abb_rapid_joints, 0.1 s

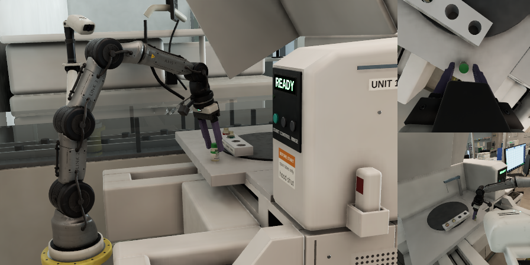R joints -26 7 14 87 0 56 0, 418 204 47, 23 11 -97, 44 -90 0, 45. Camera 100 -1139 377, 19 96 -20, 98 -20 -4
MoveAbsJ [-26.1,7.4,14.3,87.1,-0.1,56.1,0.0], vmax, fine, tool0;
g_MoveTo 44.5;

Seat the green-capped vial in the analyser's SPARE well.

g_MoveTo 13.5;
